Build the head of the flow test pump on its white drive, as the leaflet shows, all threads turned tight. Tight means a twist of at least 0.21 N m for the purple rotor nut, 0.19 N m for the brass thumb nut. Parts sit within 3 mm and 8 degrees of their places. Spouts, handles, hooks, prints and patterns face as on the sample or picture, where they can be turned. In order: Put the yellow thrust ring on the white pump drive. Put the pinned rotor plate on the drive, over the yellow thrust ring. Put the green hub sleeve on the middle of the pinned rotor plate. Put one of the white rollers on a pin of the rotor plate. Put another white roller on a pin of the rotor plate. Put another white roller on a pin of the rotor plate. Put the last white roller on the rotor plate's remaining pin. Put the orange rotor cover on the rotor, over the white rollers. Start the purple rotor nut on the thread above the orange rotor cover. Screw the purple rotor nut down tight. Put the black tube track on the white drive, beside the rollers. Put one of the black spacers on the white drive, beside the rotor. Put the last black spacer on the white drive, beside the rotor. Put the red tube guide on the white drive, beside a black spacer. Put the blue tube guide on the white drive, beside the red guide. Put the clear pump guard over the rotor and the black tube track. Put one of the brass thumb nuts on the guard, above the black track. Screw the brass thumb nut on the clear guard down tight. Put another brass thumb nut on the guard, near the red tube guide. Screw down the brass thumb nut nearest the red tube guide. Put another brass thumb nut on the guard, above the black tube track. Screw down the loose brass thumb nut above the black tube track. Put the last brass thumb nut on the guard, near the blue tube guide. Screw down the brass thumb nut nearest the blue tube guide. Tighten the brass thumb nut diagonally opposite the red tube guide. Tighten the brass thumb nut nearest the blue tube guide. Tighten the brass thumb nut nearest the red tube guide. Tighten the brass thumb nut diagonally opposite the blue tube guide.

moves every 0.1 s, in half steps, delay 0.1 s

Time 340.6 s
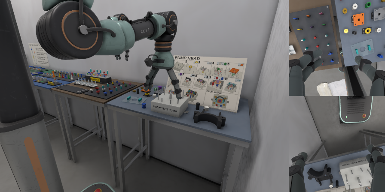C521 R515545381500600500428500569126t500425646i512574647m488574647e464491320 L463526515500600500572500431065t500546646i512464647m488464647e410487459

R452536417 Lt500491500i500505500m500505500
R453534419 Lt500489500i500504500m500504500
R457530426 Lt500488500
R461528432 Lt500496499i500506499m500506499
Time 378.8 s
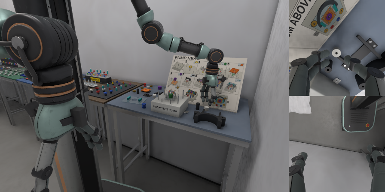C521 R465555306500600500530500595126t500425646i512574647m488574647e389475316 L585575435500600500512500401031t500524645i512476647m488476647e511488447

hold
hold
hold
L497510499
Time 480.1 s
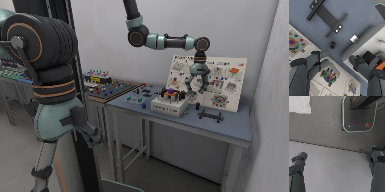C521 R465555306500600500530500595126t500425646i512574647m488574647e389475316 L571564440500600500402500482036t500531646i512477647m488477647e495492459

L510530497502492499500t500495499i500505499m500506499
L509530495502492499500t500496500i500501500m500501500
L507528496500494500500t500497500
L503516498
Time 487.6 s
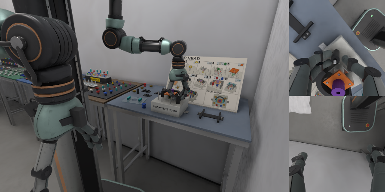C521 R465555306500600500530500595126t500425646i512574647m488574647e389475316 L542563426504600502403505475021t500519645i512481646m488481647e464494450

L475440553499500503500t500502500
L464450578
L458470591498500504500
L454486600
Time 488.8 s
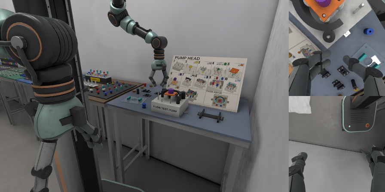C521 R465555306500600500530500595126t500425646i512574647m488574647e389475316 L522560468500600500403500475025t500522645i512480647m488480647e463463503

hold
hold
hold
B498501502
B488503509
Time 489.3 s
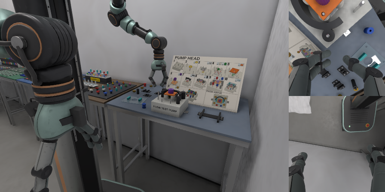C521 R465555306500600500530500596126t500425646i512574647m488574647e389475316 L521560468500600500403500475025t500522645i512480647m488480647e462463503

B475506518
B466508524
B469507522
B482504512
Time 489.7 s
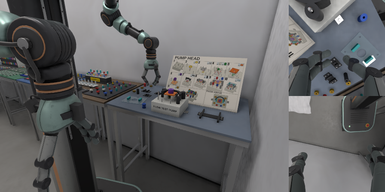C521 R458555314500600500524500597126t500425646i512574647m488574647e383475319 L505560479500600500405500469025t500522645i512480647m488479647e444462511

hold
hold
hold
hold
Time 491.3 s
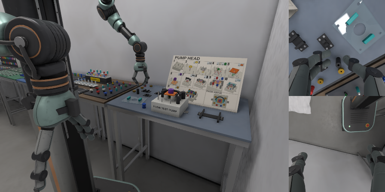C521 R458555315500600500523500597126t500425646i512574647m488574647e382475319 L492568499500600500407500464025t500522645i512480647m488479647e444451519

L474518547500498500500
L486508524
hold
hold
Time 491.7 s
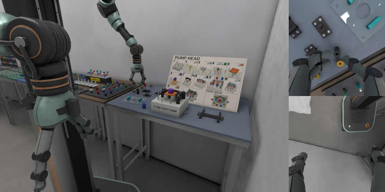C521 R458555314500600500523500597126t500425646i512574647m488574647e382475320 L489571506500600500407500464025t500522645i512480647m488479647e444449520

hold
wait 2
L500500496
hold
hold
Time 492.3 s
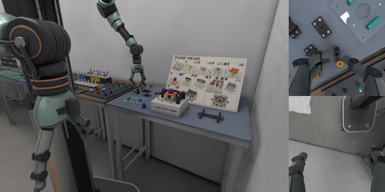C521 R458555314500600500523500597126t500425646i512574647m488574647e382475320 L489571505500600500407500464025t500522645i512480647m488479647e443449520

hold
L500508500
L498518501502498499500
L496526500
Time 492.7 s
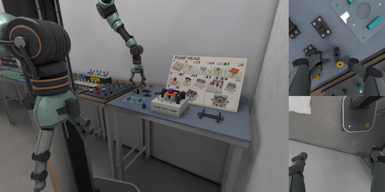C521 R458555314500600500523500597126t500425646i512574647m488574647e382475320 L489573506500600500407500463025t500522645i512480647m488479647e442452518

L496530500
L499528498
L499520498t500496500i500504500m500504500
L500512500t500495500i500505500m500505500
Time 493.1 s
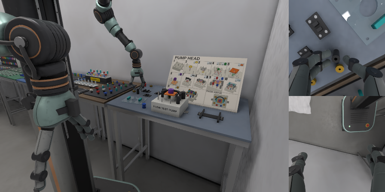C521 R458555314500600500523500597126t500425646i512574647m488574647e382475320 L488579506500600500407500463024t500521645i512480647m488480647e439459513

Lt500495500i500505500m500505500
Lt500495500i500505500m500505500
Lt500495500i500505500m500505500
Lt500495500i500505500m500505500
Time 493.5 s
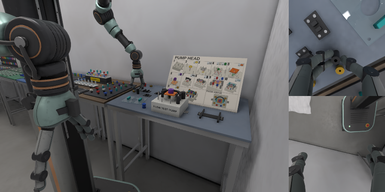C521 R458555314500600500523500597126t500425646i512574647m488574647e382475320 L488580506500600500407500463012t500515646i512486647m488486647e439459512

Lt500499500i500501500m500501500
Lt500496498i500503499m500504498
Lt500492496i500505497m500507497
Lt500489495i500508496m500509496
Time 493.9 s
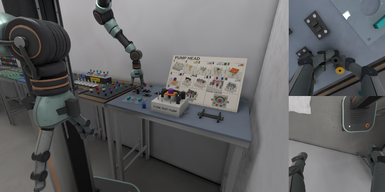C521 R458555314500600500523500597126t500425646i512574647m488574647e382475320 L488580506500600500407500463009t500514645i512488647m488487647e439459512

Li500507497
L501490495m500509497
L502476492
L511466475500494500500
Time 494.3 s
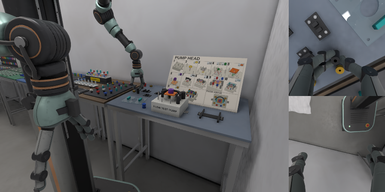C521 R458555314500600500523500597126t500425646i512574647m488574647e382475320 L488578505500600501407500463008t500513645i512488646m488488647e439457514

L525462444500488500500
L536462422500484500500
L539462415500480500500
L540462413500480500500
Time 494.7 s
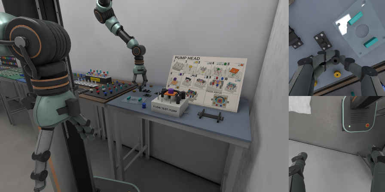C521 R458555314500600500523500597126t500425646i512574647m488574647e382475320 L495570491500600501412501452008t500513645i512488646m488488647e439459513

L539462411500480500500
L540462413498480501500
L540462413498480501500
L538462414500482500500
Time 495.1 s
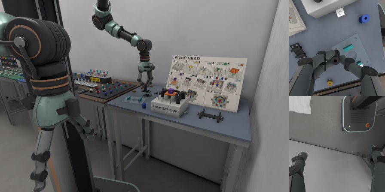C521 R458555314500600500523500597126t500425646i512574647m488574647e382475320 L504561472500600500420500439008t500513645i512488646m488488647e438471502

L538464414500482500500
L540464413500480500500
L540462413500480500500
L539462415500482500500
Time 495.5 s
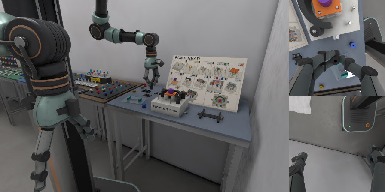C521 R458555314500600500523500597126t500425646i512574647m488574647e382475320 L513554453500600500430500429008t500513645i512488646m488488647e439486481

L536466419500482500500
L529482437500486500500
L516506463500492500500
L506518487
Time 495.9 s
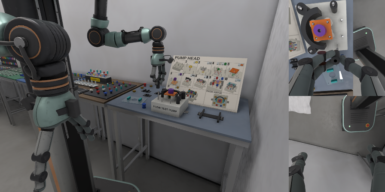C521 R458555314500600500523500597126t500425646i512574647m488574647e382475320 L519550440500600500438500422008t500513645i512488646m488488647e442493461

L502512499
hold
hold
hold
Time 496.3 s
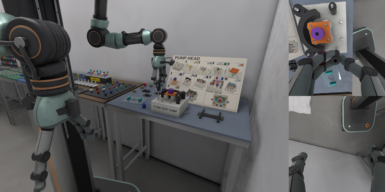C521 R458555314500600500523500597126t500425646i512574647m488574647e382475320 L519552440500600500438500422008t500513645i512488646m488488647e443493460

hold
hold
L498500504
hold
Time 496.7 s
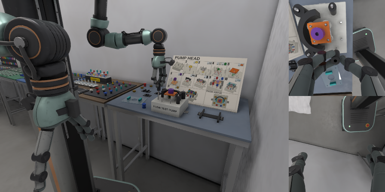C521 R458555314500600500523500597126t500425646i512574647m488574647e382475320 L519552440500600500438500422008t500513645i512488646m488488647e442493460

hold
hold
L500498500505500501500
L497498499510500501500
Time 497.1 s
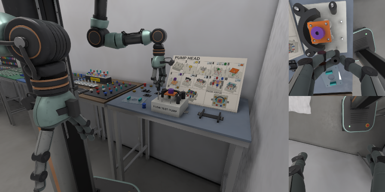C521 R458555314500600500523500597126t500425646i512574647m488574647e382475320 L519552440500600502438501422008t500513645i512488646m488488647e443493459

hold
L499500498
hold
hold
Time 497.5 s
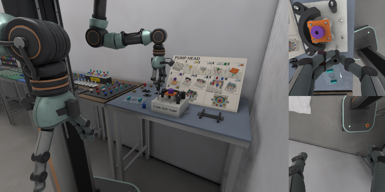C521 R458555314500600500523500597126t500425646i512574647m488574647e382475320 L519552440500600505438503422008t500513645i512488646m488488647e442493456

hold
L501502502
L500504500
L500504500
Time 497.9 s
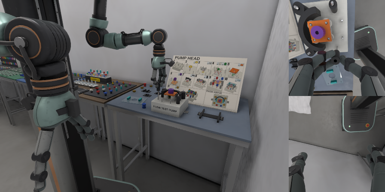C521 R458555314500600500523500597126t500425646i512574647m488574647e382475320 L519552440500600505438503422008t500513645i512488646m488488647e442493457

L500506500
L499506503
hold
L498500501
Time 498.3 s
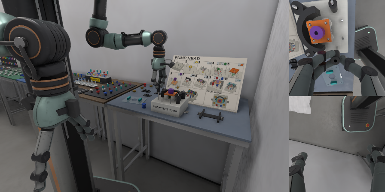C521 R458555314500600500523500597126t500425646i512574647m488574647e382475320 L519554440500600504438503422008t500513645i512488646m488488647e442493457

Li500506498m500509496
hold
L500500500
L500510500
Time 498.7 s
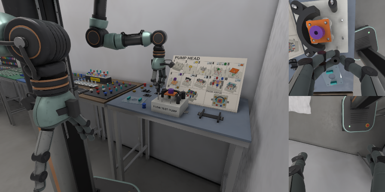C521 R458555314500600500523500597126t500425646i512574647m488574647e382475320 L519554440500600504438503422008t500513645i512488646m488488646e442493457

L500520500
L500524500
L498530501
L501526502
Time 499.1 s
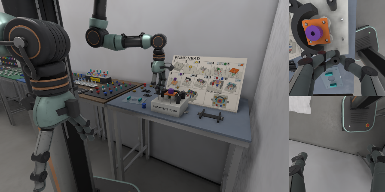C521 R458555314500600500523500597126t500425646i512574647m488574647e382475320 L519559440499600505438503422007t500513645i512488646m488488646e442493456

L500524500
L500524500
L500520500t500493498i500504499m500507498
L498512501t500498499i500501499m500502499
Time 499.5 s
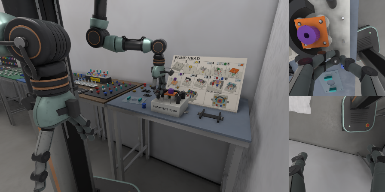C521 R458555314500600500523500597126t500425646i512574647m488574647e382475320 L519564440500600505438503422008t500513645i512488646m488488646e443493456

L498504501t500501500i500499500m500499500
L498502501t500502500i500498500m500498500
Lt500503500i500497500m500497500
Lt500503500i500496500m500497500
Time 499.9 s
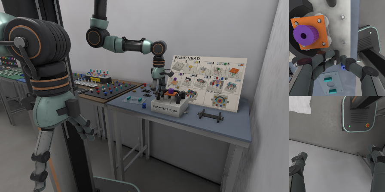C521 R458555314500600500523500597126t500425646i512574647m488574647e382475320 L519565440500600504438503422013t500515645i512486646m488485647e443493456

hold
L501496502t500502500i500497500m500498500
L499480505t500502500m500498500
L497464515t500504500i500496500m500496500
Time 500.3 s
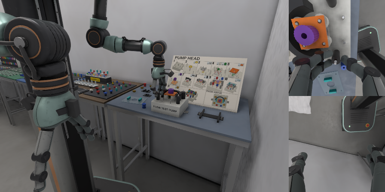C521 R458555314500600500523500597126t500425646i512574647m488574647e382475320 L519563440500600504438503422018t500518645i512483646m488483647e443493456

L493464548t500505500i500495500m500495500
L488472583498500501500
L484478604496500500500
L485482610496504500500
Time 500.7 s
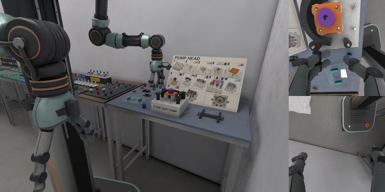C521 R458555314500600500523500597126t500425646i512574647m488574647e382475319 L516557455500600503438502422028t500523645i512478646m488478647e442487480

R499498503 L484490608496510500500
L483498607497514499500
L484506604498520501500
L485514606500524500500
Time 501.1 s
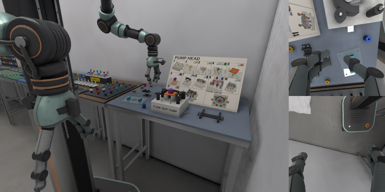C521 R458555315500600500523500597126t500425646i512574647m488574647e382475320 L512556478500600501430500429028t500523645i512478646m488478647e447466510

L486520607500526500500
L484522608500528500500
L485524606500528500500
L484524604500528500500
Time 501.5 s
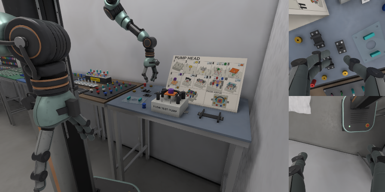C521 R458555314500600500523500597126t500425646i512574647m488574647e382475319 L509562502500600501417500445028t500523645i512478646m488478647e455449522

L485522601500528500500
L484522604500530500500
L484522604500530500500
L485522601500528500500
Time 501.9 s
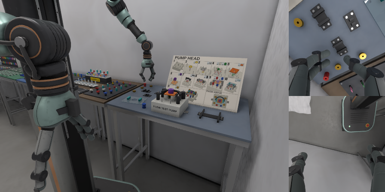C521 R458555314500600500523500597126t500425646i512574647m488574647e382475320 L505567525500600500407500464028t500523645i512478646m488478647e457445523

L482524605500528500500
L485522601502528499500
L486520591502526499500
L488516571500522500500
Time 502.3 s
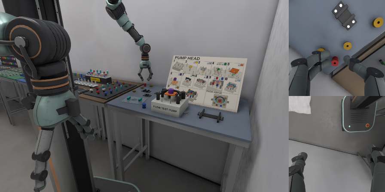C521 R458555315500600500523500597126t500425646i512574647m488574647e382475320 L502572547500600500402500482028t500523645i512478646m488478647e457453520

L492508539500514500500
L496502514
hold
hold
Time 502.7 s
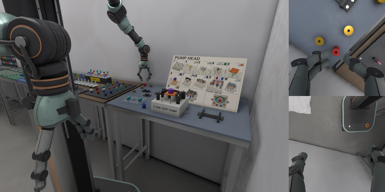C521 R458555314500600500523500597126t500425646i512574647m488574647e382475320 L501573552500600500401500488028t500523645i512478646m488478647e459457518

hold
hold
L501496497
hold
hold
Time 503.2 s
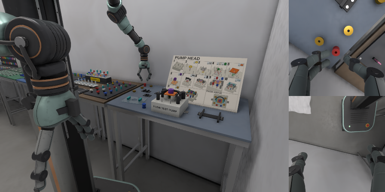C521 R458555315500600500523500597126t500425646i512574647m488574647e382475320 L501573552500600500401500489028t500523645i512478646m488478647e458456518

hold
L499508498
L499520498
L500528496503500501500
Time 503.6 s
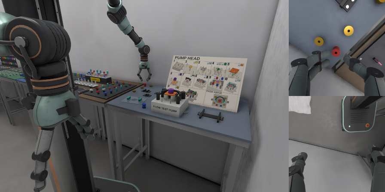C521 R458555314500600500523500597126t500425646i512574647m488574647e382475320 L501575552500600500401500489028t500523645i512478646m488478647e459459517

L501528497
L501526497
L499520498500500500500t500496500i500503500m500504500
L499512498t500489500i500511500m500511500
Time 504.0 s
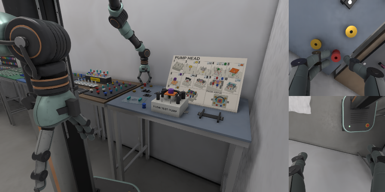C521 R458555314500600500523500597126t500425646i512574647m488574647e382475320 L501581552500600500401500488027t500522645i512478646m488478647e462466512

L499504498
Lt500497499i500502499m500503499
Lt500495497i500503498m500504497
Lt500491495i500506497m500507496
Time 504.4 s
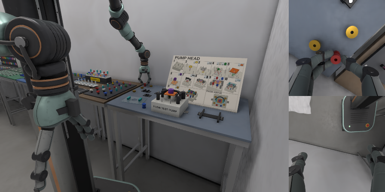C521 R458555314500600500523500597126t500425646i512574647m488574647e382475320 L501582552500600501401500489014t500516645i512484646m488485646e463467511

hold
Lt500492497m500507498
hold
L501494497
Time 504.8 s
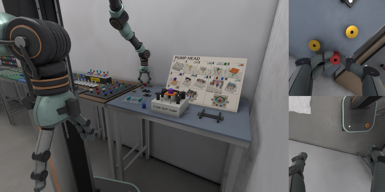C521 R458555314500600500523500597126t500425646i512574647m488574647e382475320 L501582552500600501401500489012t500514644i512485645m488485646e463467511

L503480494
L506466483500502500500
L513460451500506500500
L523460420500510500500
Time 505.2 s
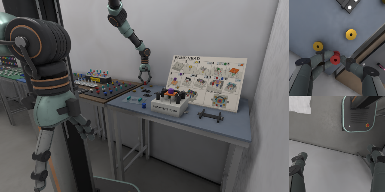C521 R458555315500600500523500597126t500425646i512574647m488574647e382475320 L503577547500600501400500491012t500514644i512485645m488485646e458459516

L527462403500512500500
L532462399498512501500
L532460399497512499500
L533460400499512498500
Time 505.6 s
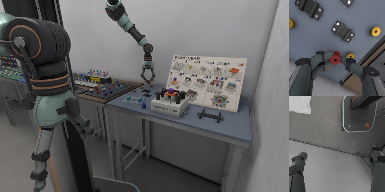C521 R458555314500600500523500597126t500425646i512574647m488574647e382475320 L509568526500600501400500500012t500514644i512485645m488485646e457451521

L530460400500514500500
L531460401498514501500
L531460401498512501500
L531462401500512500500
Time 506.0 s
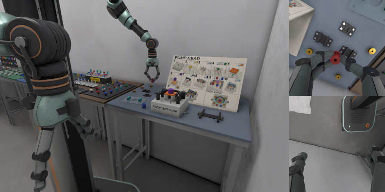C521 R458555314500600500523500597126t500425646i512574647m488574647e382475320 L516560505500600501400500510012t500514644i512485645m488485646e458451521

L531462401500512500500
L529462402498512501500
L530462400497512499500
L530464400500512500500
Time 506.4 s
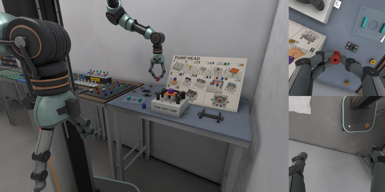C521 R458555314500600500523500597126t500425646i512574647m488574647e382475320 L523552484500600500402500519012t500514644i512485645m488485646e457463514

L525470395500514500500
L517480393500514500500
L505496393500514500500
L498508393500512500500
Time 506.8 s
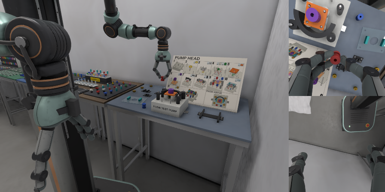C521 R458555314500600500523500597126t500425646i512574647m488574647e382475320 L527548461500600500404500529012t500514644i512485645m488485646e454484491

L488522396500512500500
L481532400500512500500
L477534405500510500500
L481534419500510500500
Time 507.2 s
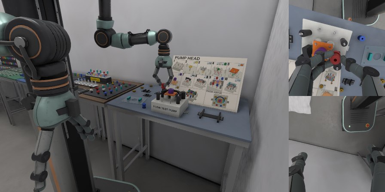C521 R458555314500600500523500597126t500425646i512574647m488574647e382475320 L524554439500600500407500537012t500514644i512485645m488485646e448494459

L486536448
L494534478
L498520497
L501508502
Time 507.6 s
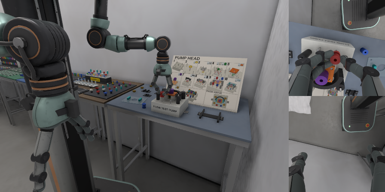C521 R458555314500600500523500597126t500425646i512574647m488574647e382475320 L523561432500600501408499539012t500514644i512485645m488485646e446494449

hold
hold
hold
L498498501
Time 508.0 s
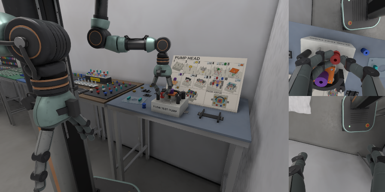C521 R458555314500600500523500597126t500425646i512574647m488574647e382475320 L523561432500600500408500539012t500514644i512485645m488485646e446494450

hold
L498500501
L498502501
L498504501
L499506503t500494498i500506498
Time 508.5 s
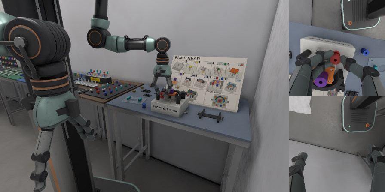C521 R458555314500600500523500597126t500425646i512574647m488574647e382475320 L523561432500600500408500539012t500514644i512485645m488485646e446494450

L501506502
L500504500
hold
hold
